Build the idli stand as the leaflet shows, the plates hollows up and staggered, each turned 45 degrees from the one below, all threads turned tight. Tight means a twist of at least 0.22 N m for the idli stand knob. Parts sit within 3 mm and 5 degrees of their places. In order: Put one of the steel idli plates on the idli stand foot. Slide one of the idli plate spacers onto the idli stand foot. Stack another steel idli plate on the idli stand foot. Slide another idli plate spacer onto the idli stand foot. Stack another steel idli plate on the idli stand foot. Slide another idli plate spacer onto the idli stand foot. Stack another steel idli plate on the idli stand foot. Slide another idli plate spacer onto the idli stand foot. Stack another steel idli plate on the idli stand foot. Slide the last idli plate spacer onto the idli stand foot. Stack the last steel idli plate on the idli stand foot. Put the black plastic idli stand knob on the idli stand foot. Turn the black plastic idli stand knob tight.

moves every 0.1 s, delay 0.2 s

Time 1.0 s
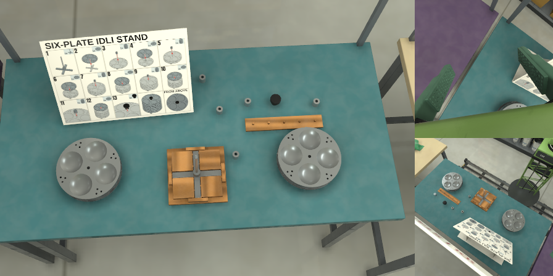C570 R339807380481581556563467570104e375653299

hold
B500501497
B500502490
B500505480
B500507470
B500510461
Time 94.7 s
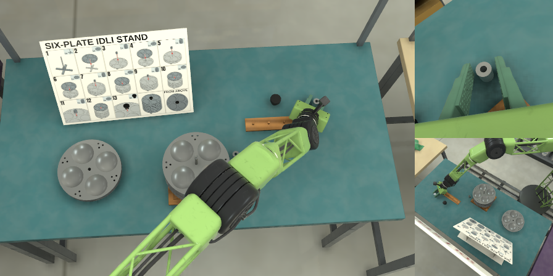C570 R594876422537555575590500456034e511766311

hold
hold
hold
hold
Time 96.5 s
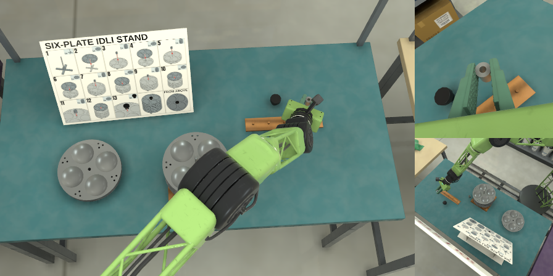C570 R579857413531555578593500463019e507733307

R450481471500492501500
R450482470500491501500
R450481470499491501500
R450481470499492500500
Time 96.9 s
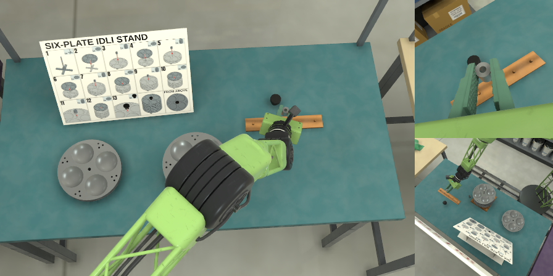C570 R558849400522555581596500473019e502714303

R449481470500492500500
R450481470500492501500
R451481470500491501500
R450481469500491501500
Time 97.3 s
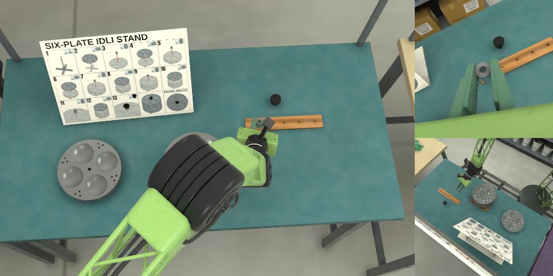C570 R537840386513555582599499484019e496698299

R450481469500492501500
R450481470500492500500
R451481470500492500500
R456484473500492501500
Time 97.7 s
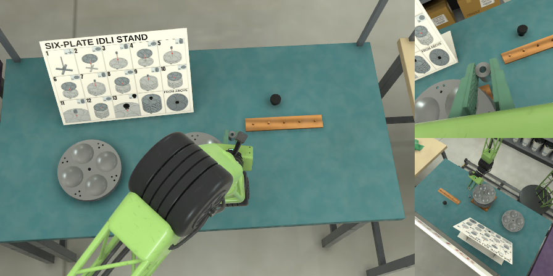C570 R516832373504555583600500495019e490685294

R463486477500493501500
R474491485500495501500
R483494491500497500500
R492498496
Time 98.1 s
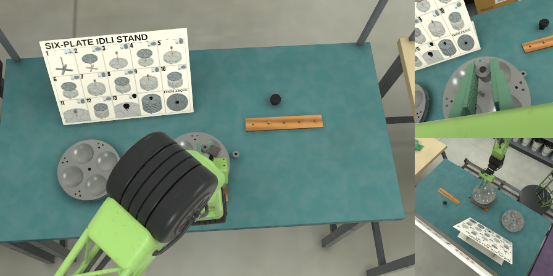C570 R499825362496555584600500505019e486676291

hold
R500500500
hold
hold
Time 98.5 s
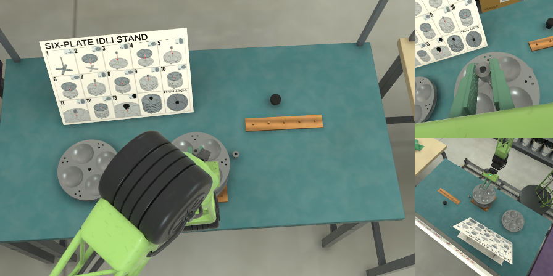C570 R496824360494555583600500507019e485675291

R500503500
R500507500
R500510500
R500510499
R500508499
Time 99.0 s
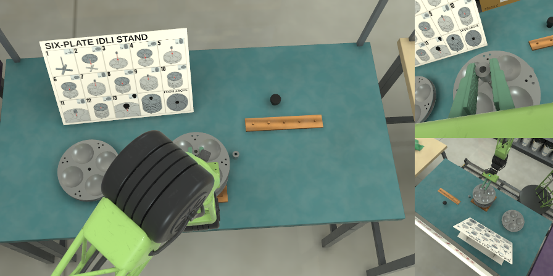C570 R495826360494555583600500507019e486678292

R500506500
hold
hold
hold
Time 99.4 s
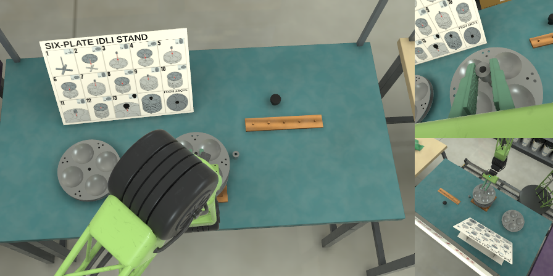C570 R496829360494555583600500507019e487680293

R500506500
R500513500
R500522500
R500528500
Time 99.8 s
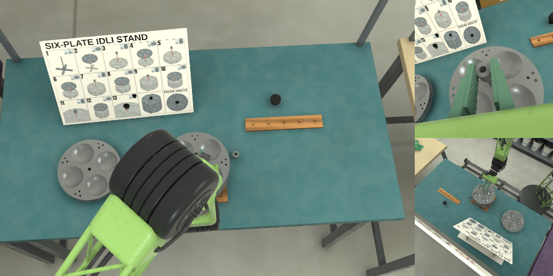C570 R495831360494555583600500507019e488682294

R500527500
R500521500
R500512500
R500507500
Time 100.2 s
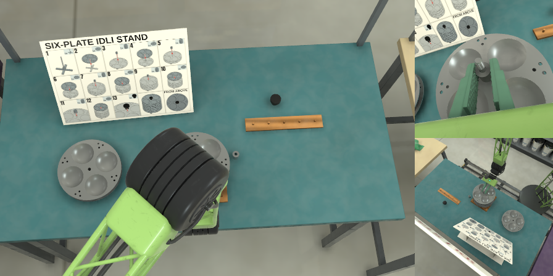C570 R495842360494555583600500507019e492692299

hold
R500500500499500500515
R500499499
hold
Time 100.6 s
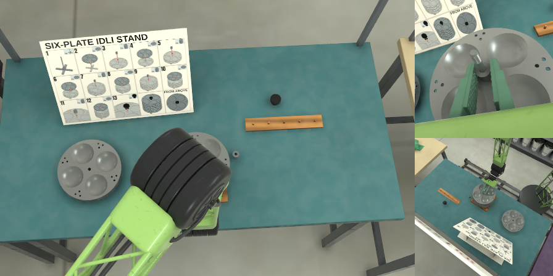C570 R496844360494555583600500507020e492694300

R500499499
hold
hold
hold
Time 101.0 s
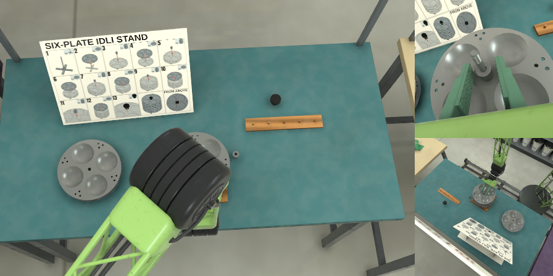C570 R495844360494556583600500507034e492693299

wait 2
R500498497
R500496493
R501493488
R501490485
R501489483
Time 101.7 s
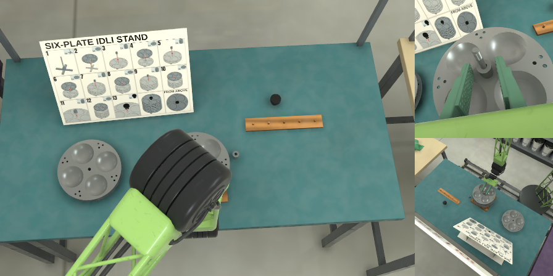C570 R496842357494556583600500507034e493691297

R502489483
R501491488
R500494492
hold
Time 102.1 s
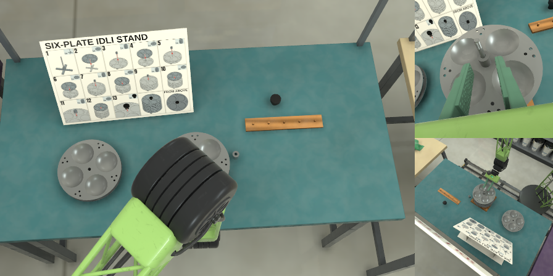C570 R496837350494556583600500507034e495687292

hold
hold
hold
B499501500
B495504499
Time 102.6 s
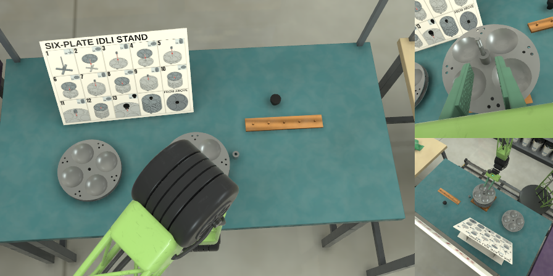C570 R496837349494556583600500507034e495686292

B490509498
B484514498
B477518498
B472523497
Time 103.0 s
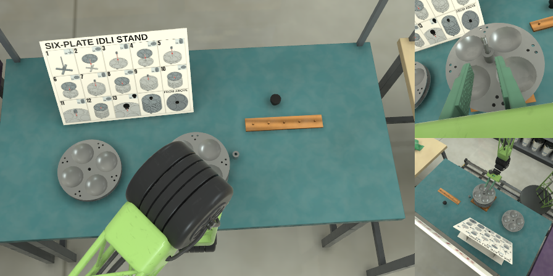C570 R492837349494556583600500507034e490686291

B468527496
B463530495
B459533494
B455537494
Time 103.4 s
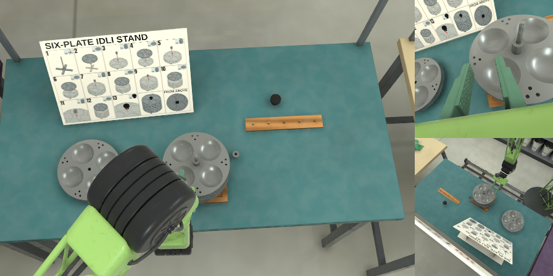C570 R476837346495556583600500506034e474686288

B452539494
B449540494
B447542493
B445544493
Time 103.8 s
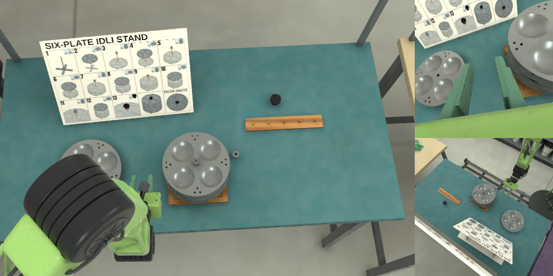C570 R453837342497556583600500504034e449686284

B443544493
B443543493
B443543493
B443542493
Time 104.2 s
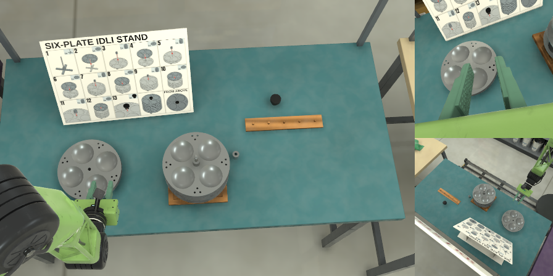C570 R425837337499556583600500501034e421686279

B444541493
B447539493
B450537494
B452534494
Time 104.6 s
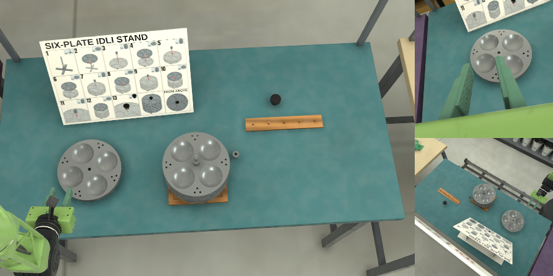C570 R399837332501556583600500499034e393686275

B455531495
B460529495
B465525496
B469521496
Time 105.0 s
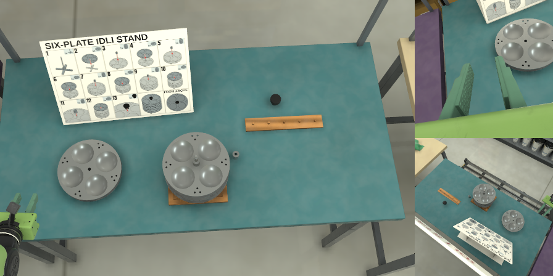C570 R378837328502556583600500498034e371686271

B475517497
B481513498
B487509499
B492505499
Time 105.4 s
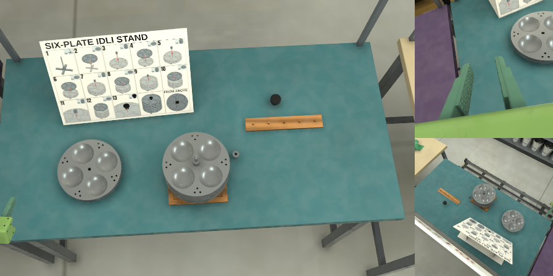C570 R365837326503556583600500497034e358686269

hold
hold
hold
hold
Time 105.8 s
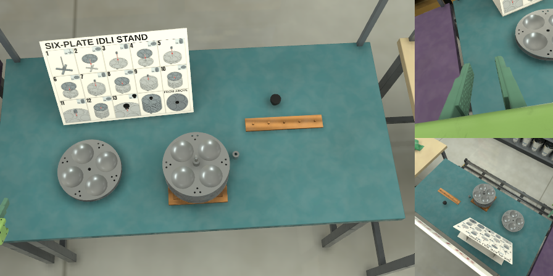C570 R364837326503556583600500497034e356686268

hold
R504502500500499496526
R508504500501498491500
R515507499502497485500
R522510499502497478500
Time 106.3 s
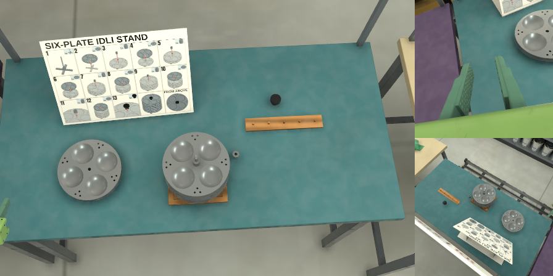C570 R365837326504555583600496498040e357687269

R528512499503495471500
R530513499503494468500
R532513498503494466500
R531513499503494466500
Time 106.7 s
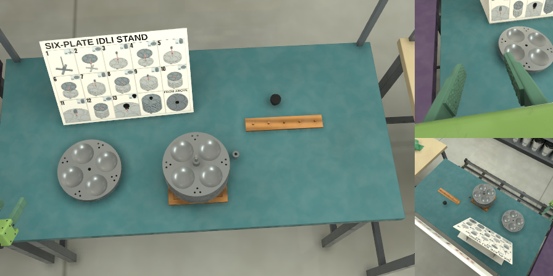C570 R374842325517548586592461504060e363697270

R531513499504495466500
R531512499504495466500
R529512499503494466500
R528511498503494466500
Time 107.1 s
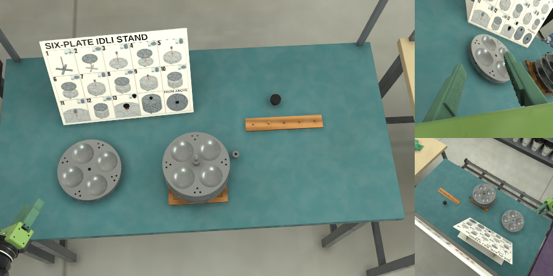C570 R388847325530531590561421507060e373714270

R525511498503495470500
R521509499503495474500
R514506499502496481500
R509504499502498489500
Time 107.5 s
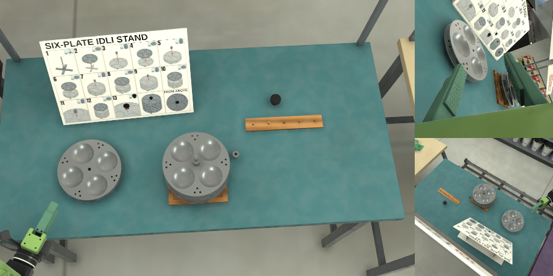C570 R400852325532512594517402507060e382730266

R504502499501499495500
hold
hold
hold
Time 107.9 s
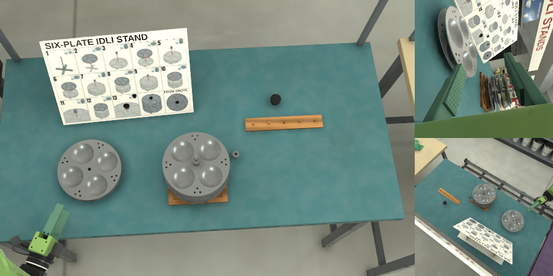C570 R403854324531506595502400505060e384734264

R501505503
R502511507
R503518512500501500500
R504521514
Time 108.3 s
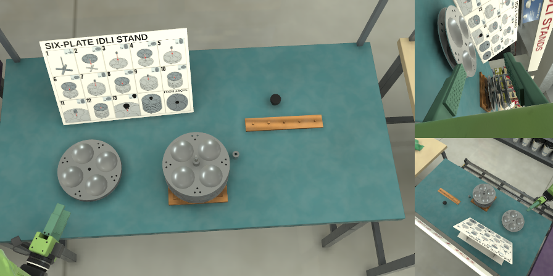C570 R404855325531506595502400505060e384737266

R505517516
R506509517
R505503517
R506501517
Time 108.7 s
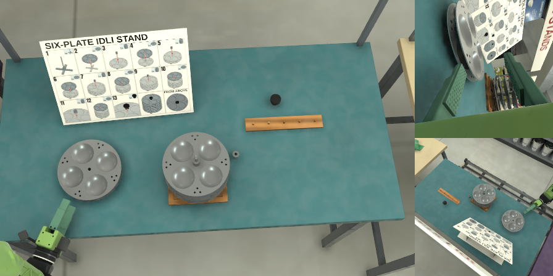C570 R406862332531505595502400505060e383744270

R506500516
R505500516
R504500512
R503500508500500500494
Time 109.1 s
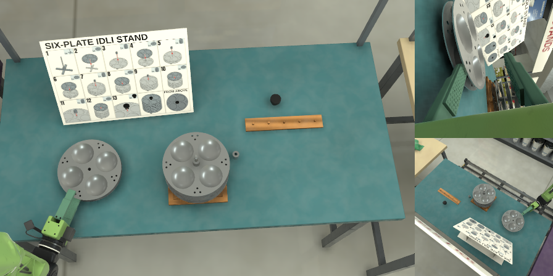C570 R408863339531505595502400505060e380744274

R502500505499500500500
R501501504497500501480
R501501503497500501500
R501502503497500501478
